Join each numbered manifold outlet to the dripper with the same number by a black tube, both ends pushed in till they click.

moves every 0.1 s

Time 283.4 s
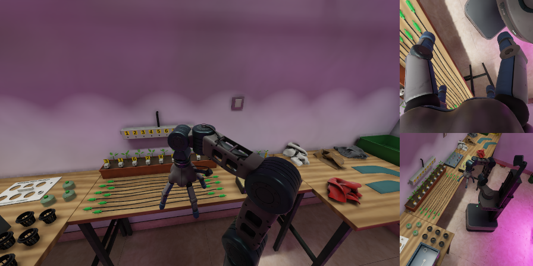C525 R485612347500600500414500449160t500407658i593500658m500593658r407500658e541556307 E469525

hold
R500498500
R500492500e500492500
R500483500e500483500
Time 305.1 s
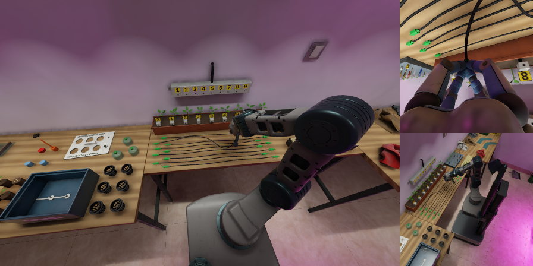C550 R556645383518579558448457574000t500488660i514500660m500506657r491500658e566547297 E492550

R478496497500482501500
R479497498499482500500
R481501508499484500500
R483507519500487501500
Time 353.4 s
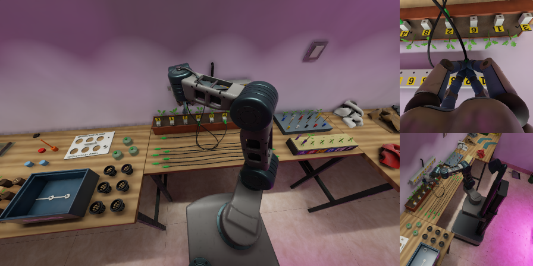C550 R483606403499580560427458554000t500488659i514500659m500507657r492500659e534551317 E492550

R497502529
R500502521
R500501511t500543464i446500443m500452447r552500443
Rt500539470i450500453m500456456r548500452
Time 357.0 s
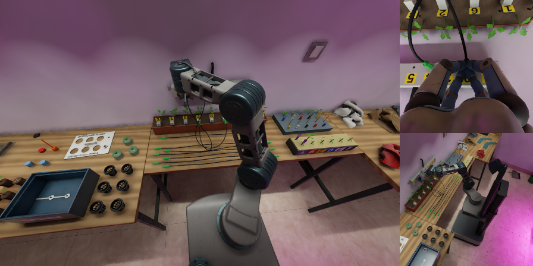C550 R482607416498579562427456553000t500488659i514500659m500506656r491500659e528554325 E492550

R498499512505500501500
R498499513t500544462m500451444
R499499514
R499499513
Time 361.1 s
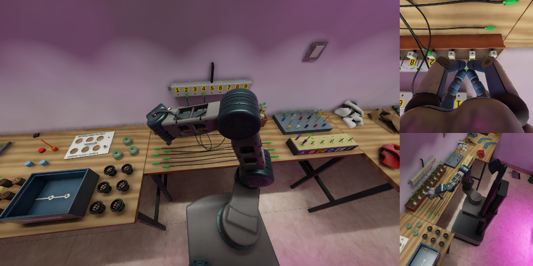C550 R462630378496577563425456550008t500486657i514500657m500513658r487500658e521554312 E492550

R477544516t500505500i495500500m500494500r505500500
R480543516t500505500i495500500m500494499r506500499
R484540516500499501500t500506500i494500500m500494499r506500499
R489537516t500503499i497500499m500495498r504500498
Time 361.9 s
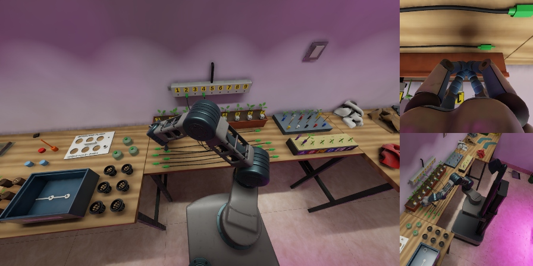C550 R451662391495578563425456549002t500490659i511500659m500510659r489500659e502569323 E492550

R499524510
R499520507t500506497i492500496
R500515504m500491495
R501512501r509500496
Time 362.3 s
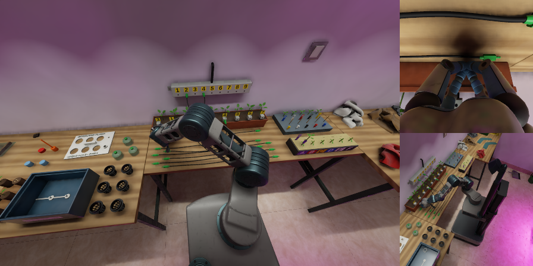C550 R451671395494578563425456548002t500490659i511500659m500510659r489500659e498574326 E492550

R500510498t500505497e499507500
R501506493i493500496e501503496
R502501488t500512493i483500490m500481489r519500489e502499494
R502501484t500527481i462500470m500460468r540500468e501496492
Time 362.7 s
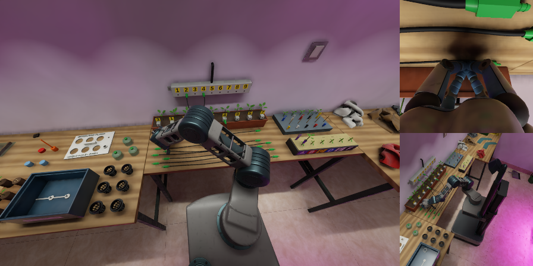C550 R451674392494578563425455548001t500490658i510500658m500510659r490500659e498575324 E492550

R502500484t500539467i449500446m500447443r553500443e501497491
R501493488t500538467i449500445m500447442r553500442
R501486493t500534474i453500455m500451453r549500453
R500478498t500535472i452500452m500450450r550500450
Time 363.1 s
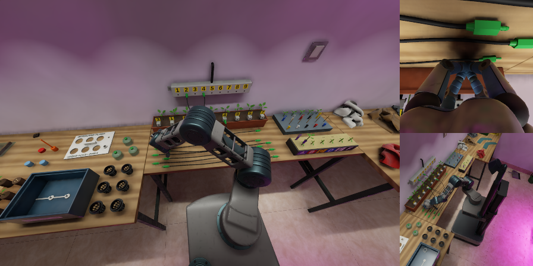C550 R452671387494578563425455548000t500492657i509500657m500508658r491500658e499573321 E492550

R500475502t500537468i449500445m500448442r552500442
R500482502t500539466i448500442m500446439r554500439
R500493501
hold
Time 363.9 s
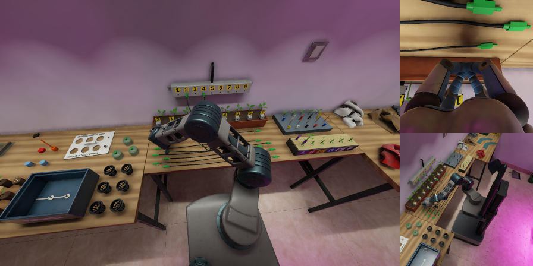C550 R451662386492578562423455545000t500491656i509500657m500509658r491500658e503568320 E492550

R500479486500487500500t500484500i515500499m500515498r485500498
R499475483500484500500t500483501i517500501m500518500r483500500
R499472482500483500500t500486503
R498470481499482500500i508500502m500508502
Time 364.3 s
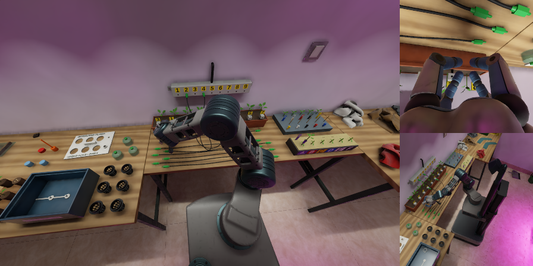C550 R450651379477578559414455526031t500475657i525500657m500525657r476500657e514560316 E492550

R498470481499481500500t500499501r497500501
R498472482500481500500r500500501
R498476485500481500500t500501500i499500500m500499500r501500500
R498480488500482500500
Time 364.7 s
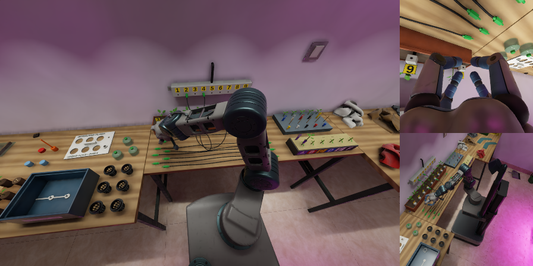C550 R449639371462578550410456501032t500475658i525500657m500526658r475500658e528553313 E492550

R498485491499483500500t500501500
R497490494499483500500m500499500r501500500
R496495497500483500500t500501500
R496499499500483500500t500501500i499500500m500499500r501500500
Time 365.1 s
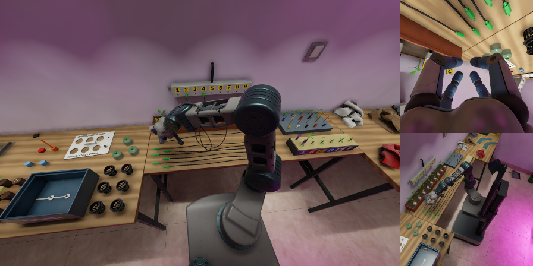C550 R447636368451578539413456478030t500476658i525500657m500525657r475500657e535551313 E492550

R496502502499483501500
R497506504499484501500
R497510506500485500500
R496513508500485500500
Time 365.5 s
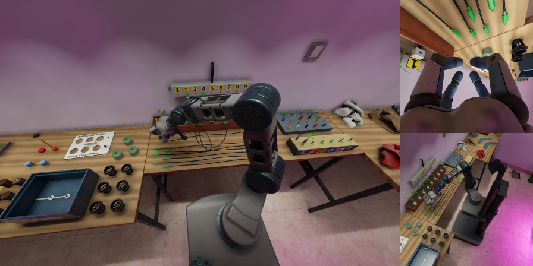C550 R445639370443578526420456459029t500476658i524500657m500524657r476500657e536553318 E492550

R495516510499485500500
R496518512499485501500
R496519512500486501500
R496520512500486500500
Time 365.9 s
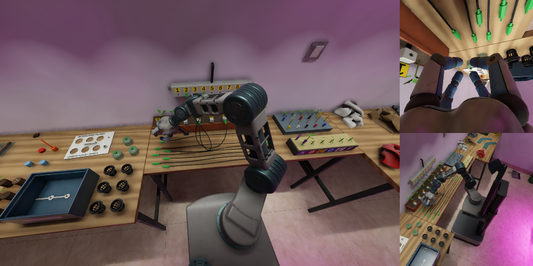C550 R443647375439578513431456443029t500476658i524500657m500524657r476500657e532558327 E492550

R495520512500486500500
R496521513500486500500e492522526
R496520512500486501500
R497518511500487501500
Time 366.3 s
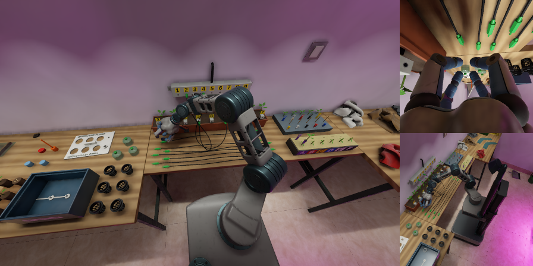C550 R441656379437578500445456429029t500476658i524500657m500524657r476500657e528567339 E492550

R496515509500490500500
R497511507500493500500
R499505504500496500500
hold
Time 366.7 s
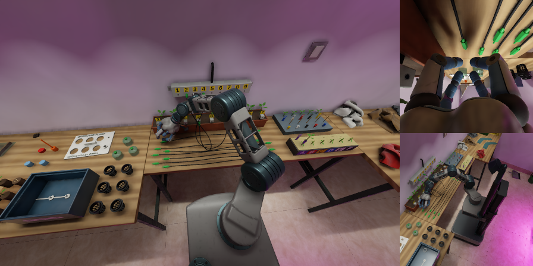C550 R441659382438578494452456425029t500476658i524500657m500524657r476500657e525572345 E492550

hold
hold
hold
R500508501500497500500
R500515502500494500500
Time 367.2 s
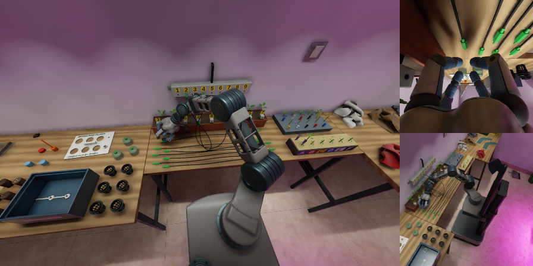C550 R441660382438578493453456424029t500476658i524500657m500524657r476500657e525573346 E492550

R500520504500492501500
R500520503500491501500
R500518502500493500500
R500515502500496500500
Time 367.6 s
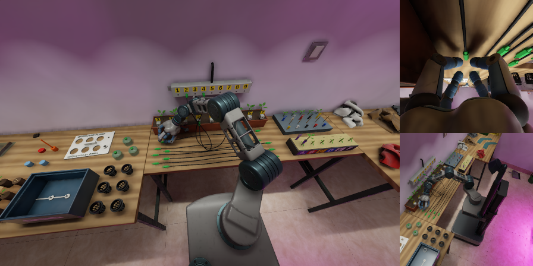C550 R441669383439578486462456419029t500476658i524500657m500524657r476500657e522580352 E492550

R500511500
R501508500
hold
R500501500
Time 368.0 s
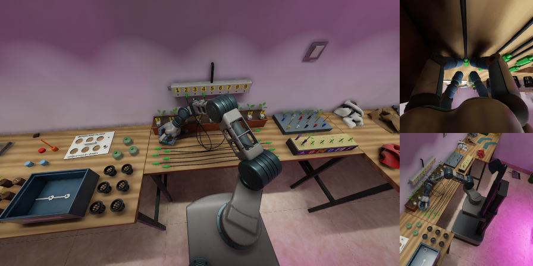C550 R441672383439578485463455418029t500476658i524500657m500524657r476500657e522583354 E492550

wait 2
R500500500t500505500i495500500m500495500r505500500
hold
Rt500505500i495500500m500495500r505500500
Rt500505500i495500500m500495500r505500500
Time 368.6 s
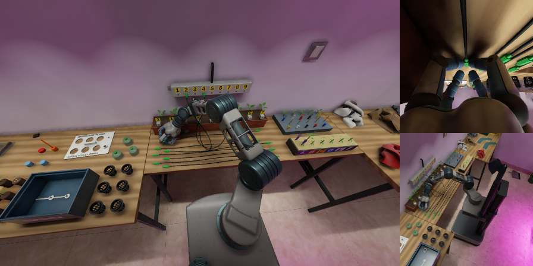C550 R441672383439578485463456418020t500481658i520500657m500520657r480500657e521583354 E492550

Rt500505500i495500500m500495500r505500500
Rt500506500i495500500m500495500r505500500
Rt500506500i494500500m500495500r505500500
Rt500507499i493500499m500495500r505500500
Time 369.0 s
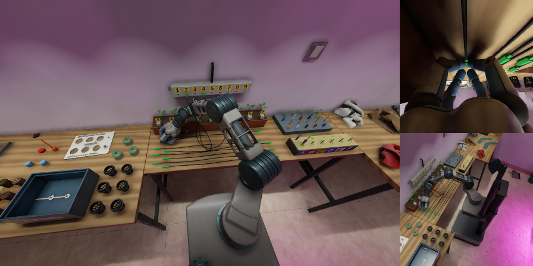C550 R441672383439578485463456418010t500485659i517500659m500514658r486500657e521583354 E492550

Rt500508499i492500499m500495500r505500500
Rt500509498i491500498m500495500r505500500
Ri490500498m500494500r506500500
Rt500506497i492500497m500497499r503500499
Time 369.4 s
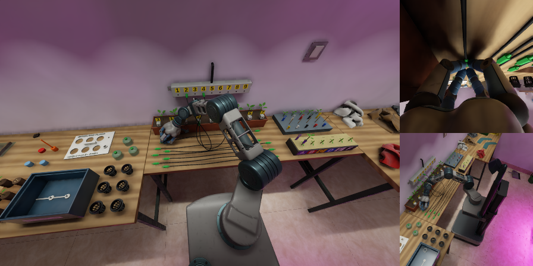C550 R441672383439578485463456418005t500487660i516500661m500511659r489500659e522583354 E492550

Rt500522487i469500480m500474483r526500483
Rt500536473i450500457m500456460r544500460
Rt500544461i442500437m500449441r552500441
R500501500m500450443
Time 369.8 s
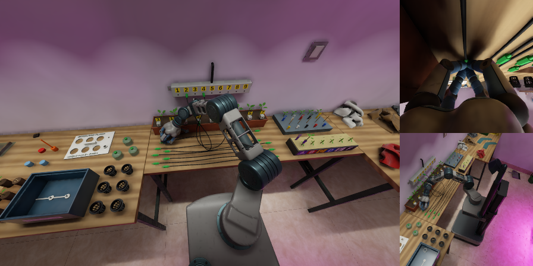C550 R441672383439578485463456418000t500488660i514500660m500507657r492500657e521583354 E492550

Rt500540467i447500447m500454453r547500452
Rt500536473i451500457m500459462r542500461
Rt500532478i457500465m500465470r537500469
Rt500531478i457500466m500465471r536500470
Rt500535475i453500460m500461465r541500464
Rt500538471i449500453m500457458r545500457
Rt500541466i446500445m500454451r548500450
Rt500544462i444500438m500451444r550500443
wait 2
R500490500
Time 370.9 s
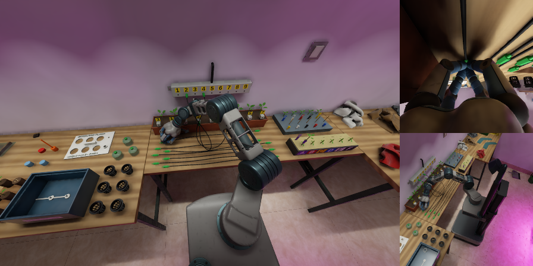C550 R441672383439578485463456418000t500488659i514500660m500507656r492500657e521583354 E492550

R500477500
R502464499500501500500t500540467i447500447m500455453r547500452
R506458498500504500500t500536473i451500457m500459462r542500461
R515460493500509500500t500532478i457500465m500465470r537500469
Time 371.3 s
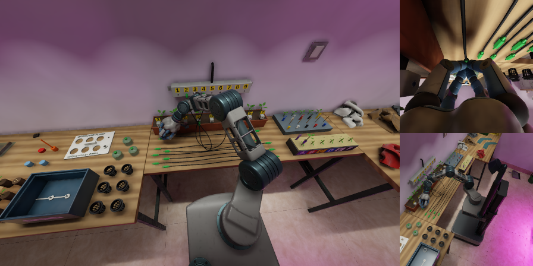C550 R442659383438578487461456419000t500488659i514500660m500507656r491500657e525575349 E492550

R525467487499514500500t500526483i464500474m500471478r530500477
R531473484499518500500t500525484i465500476m500473480r529500479
R532478485500519499500t500529480i460500470m500468474r534500473
R531482486500518499500t500533477i455500463m500463468r539500467
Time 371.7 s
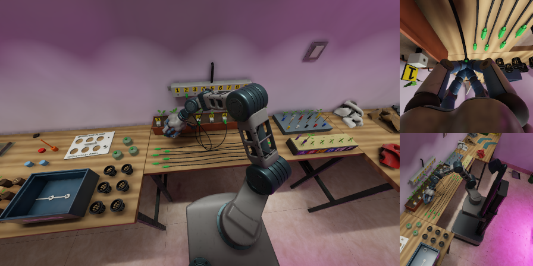C550 R454647377437578502442455432001t500488660i514500660m500507657r491500657e538561334 E492550

R530484487500518499500t500537472i451500456m500459461r543500460
R531485490500519499500t500540468i448500449m500455455r547500453
R530487491499519499500t500542464i445500442m500453448r549500446
R530490494499519499500t500544462i444500438m500452445r550500443
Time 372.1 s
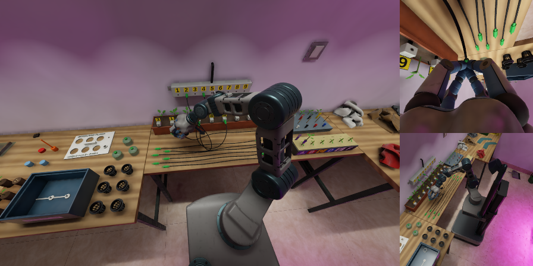C550 R467640373441578519425455450000t500488659i514500660m500507656r491500657e549552318 E492550

R530492497500518499500
R529494499500518499500
R529496500499519499500
R529497501499519499500
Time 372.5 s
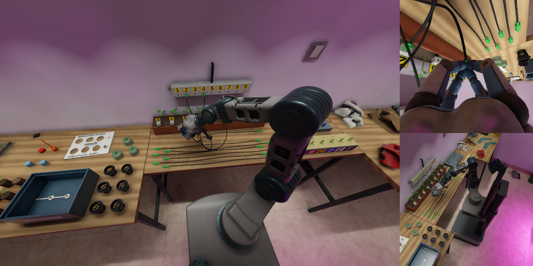C550 R480638373449579534414456473000t500488659i514500660m500506656r491500657e557548307 E492550

R529498501500519499500
R529498502500519499500
R528498503500519499500
R528499503499519499500
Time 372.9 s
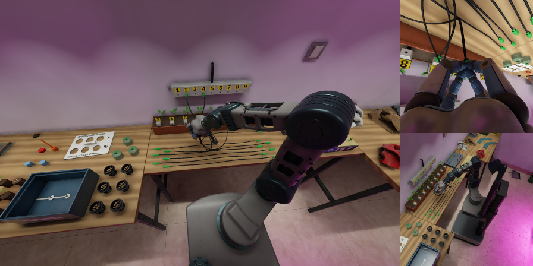C550 R493637374461579547410456498000t500488659i514500660m500506656r491500657e562547300 E492550

R528500503499519499500
R529500504500519499500
R529500505500519499500
R528501506500518499500
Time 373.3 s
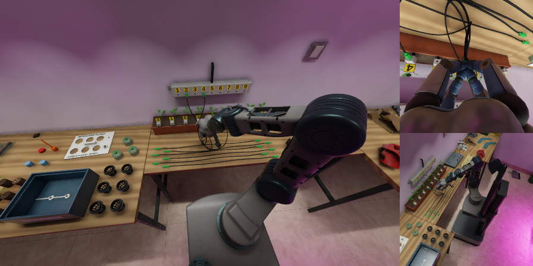C550 R506637376476579556413457524000t500488659i514500660m500506656r491500657e565546297 E492550

R528502506499519499500e499502496
R528502506499519500500t500540467i447500447m500455454r547500452e497502497
R527503508500518500500t500536473i451500457m500460463r543500461
R520512518500515499500t500532478i457500466m500466471r537500469
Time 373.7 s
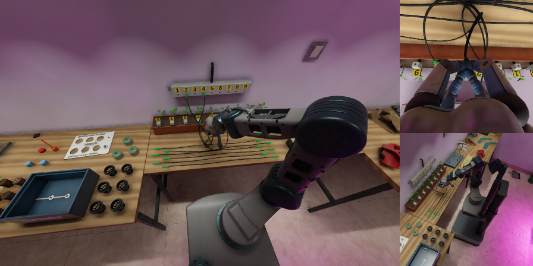C550 R518637379492580560423457547000t500488659i514500660m500507656r491500657e564547296 E492550

R513522527500511499500t500527483i464500474m500472479r530500477
R506524530t500527482i463500473m500471478r532500476
R500519528500502500500t500531479i458500467m500466472r537500470
R497511524t500535474i453500459m500461465r541500463
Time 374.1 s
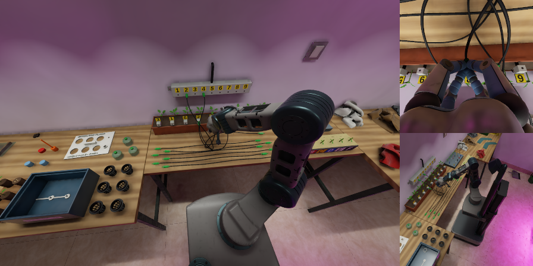C550 R522646390499580560428458555000t500488660i514500660m500507656r491500657e555550307 E492550

R497505519t500538471i449500453m500457459r545500457
R499501511m500458459
Rt500533476i455500462m500463468r540500466
Rt500529481i461500471m500470476r533500474
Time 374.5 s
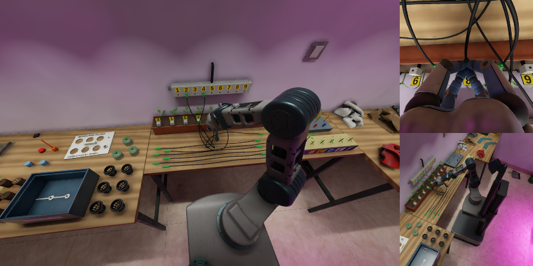C550 R521648396499580560428458555000t500488660i514500660m500507656r491500657e553551311 E492550

Rt500525484i465500476m500474481r529500479
hold
hold
hold
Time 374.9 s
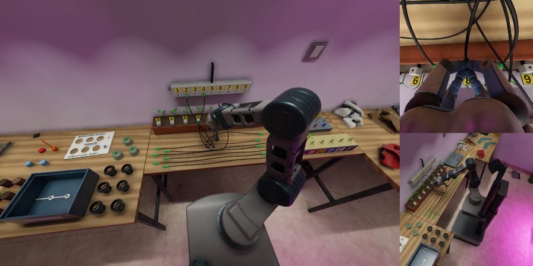C550 R521648396499580560428458555000t500488660i514500660m500507656r490500658e553551311 E492550

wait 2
R500500501
R500499503499499500500
R499498504
R499499505
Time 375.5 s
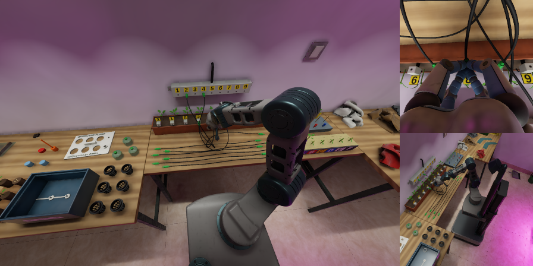C550 R521647397498581559427458555000t500488660i514500660m500507656r490500658e553551311 E492550

R499500505
R500500505
R500500506
R499500506
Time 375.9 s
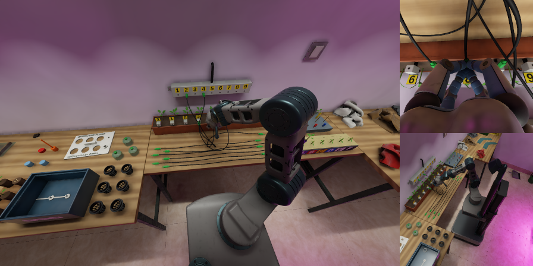C550 R521647399498581559427458555000t500488660i514500660m500507656r490500658e553552313 E492550

R499500506
R500500506t500528482i462500473m500471478r532500476
R499500508t500532479i457500467m500466472r537500470
R499499509t500535474i453500459m500461465r542500463
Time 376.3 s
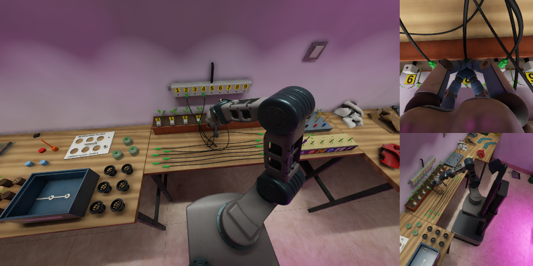C550 R521648401498581558427459555000t500488660i514500660m500507656r491500657e552552314 E492550

R500500499500500500500t500540468i448500449m500456455r547500453
hold
Rm500456456
Rm500457456
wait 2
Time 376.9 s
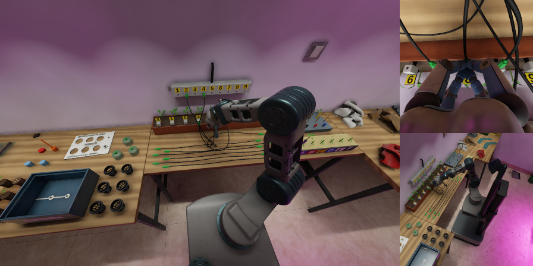C550 R521648400498581558427459555000t500488659i514500659m500506656r491500657e552552314 E492550

Rt500536473i452500458m500461464r542500461
R499499501501500500500t500531479i458500467m500467473r537500470
R499499502503500501500t500526483i465500475m500474480r530500478
R499500504504500501500t500528482i463500473m500471478r532500476
R499500506t500532478i458500466m500466472r537500469
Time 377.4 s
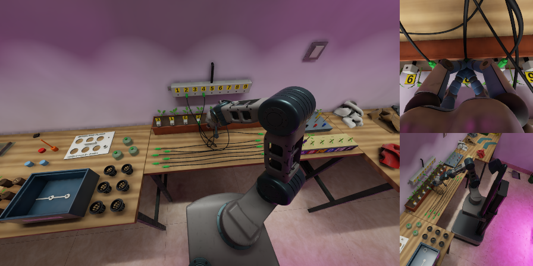C550 R521647401498580561428457554000t500487660i514500660m500507656r490500658e552552314 E492550

R499499508503500500500t500535474i453500460m500462466r542500463
R499499509505500501500t500538470i449500453m500458459r546500456
R499500510t500541466i446500446m500455453r549500450
R499499512t500544462i444500439m500453446r551500443
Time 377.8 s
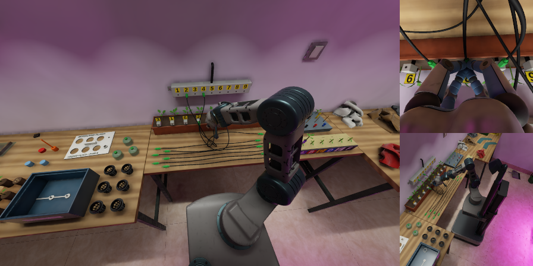C549 R521648402498578563428455553000t500488659i514500659m500506656r491500657e551552315 E492550

R498499514i444500438m500453446
R498500513
R499499514
hold
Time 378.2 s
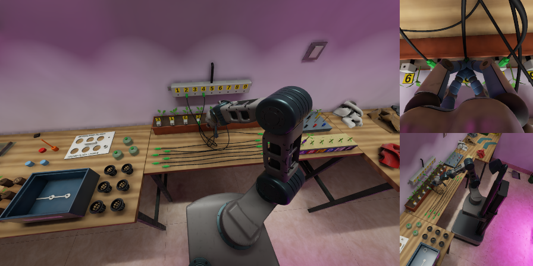C549 R521648403498579562427456553000t500488659i514500659m500505655r491500657e551552316 E492550

hold
R499500512t500541465i447500444m500456452r549500448
R499500511t500524481i464500470m500474476r531500473
R499500510t500500494i494500492m500504497r501500494
Rt500489498i510500498m500518502r486500500
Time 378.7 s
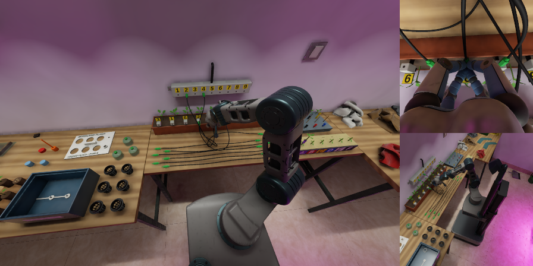C550 R521648403497578562428456553001t500486658i514500658m500506654r489500656e551552315 E492550

R500499507t500488500i511500499
R500499499t500489501i511500501
R501492491t500496501i506500501
R502484485t500500501i501500501
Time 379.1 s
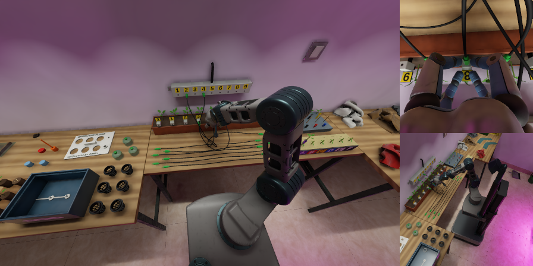C550 R521646403497577564428454552029t500474657i525500657m500523657r477500657e552552314 E492550

R503479477t500502500
R503477469
R504475462i499500500
R507475457500502499500
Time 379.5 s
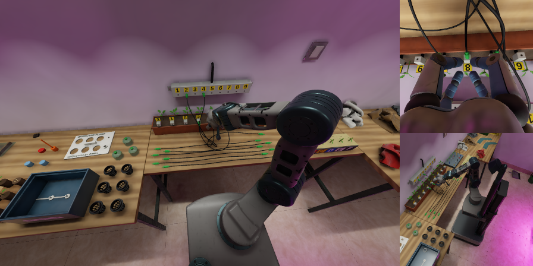C550 R522636390497576564428454551028t500476657i524500658m500523657r476500657e560548301 E492550

R515476460500507500500
R523479468500511500500
R529485482499515500500
R532491494499518500500
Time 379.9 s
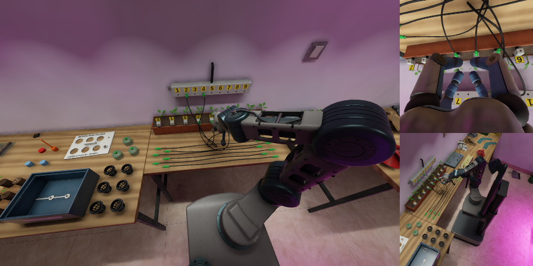C550 R531627377506576565436453561028t500476657i524500658m500523657r476500657e570546291 E492550

R533494501500520500500
R533495503500520500500
R533495503500519500500
R533496504500519500500
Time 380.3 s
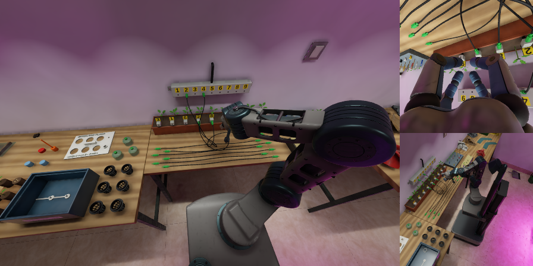C550 R546625377523576560456453577028t500476657i524500658m500523657r476500657e570546291 E492550

R533497504500519500500
R533497505500519500500
R532497505500519500500
R533498505500519500500
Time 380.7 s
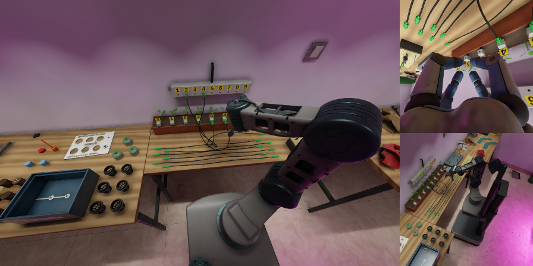C550 R560624379538577551480453586028t500476657i524500658m500523657r476500657e567546294 E492550

R532498506500519500500
R533498507500518500500
R532500509500518500500
R533502510500519500500
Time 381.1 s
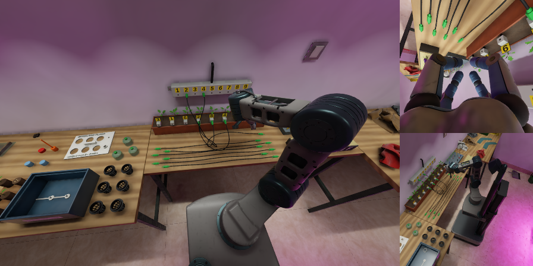C550 R575623382550577539504453588028t500476657i524500658m500523657r476500657e564547300 E492550

R532504513500519500500
R532507516501518500500
R532510519501518500500e494514535
R532512522500519500500
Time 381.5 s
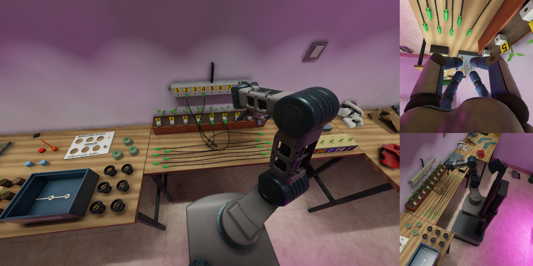C550 R589626388558578523529453584028t500476657i524500658m500523657r476500657e560551313 E492550

R532515523500519500500
R530518526501517500500
R527524524501516500500
R524531520500514500500
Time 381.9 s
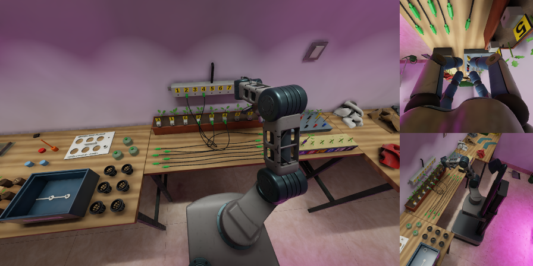C550 R602634397562578507551454573028t500476657i524500658m500523657r476500657e559560333 E492550

R515538514500508499500
R507540508501504499500
R502538503
R499535502
